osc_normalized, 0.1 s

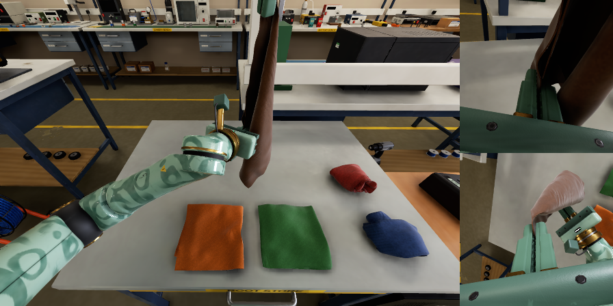R 565 -59 1250, 34 0 -94, -83 -47 -30, 2. L 587 -44 988, 84 -43 -34, -45 -89 -1, 3. Base. Head 0 43. Camera 197 0 1268, 73 0 -68, 0 -100 0

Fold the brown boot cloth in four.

[0.000, 0.000, 0.000, 0.000, 0.000, 0.000, 1.00, 0.000, 0.000, 0.000, 0.000, 0.000, 0.000, 1.00, 0.000, 0.000, 0.000, 0.000, 0.000]
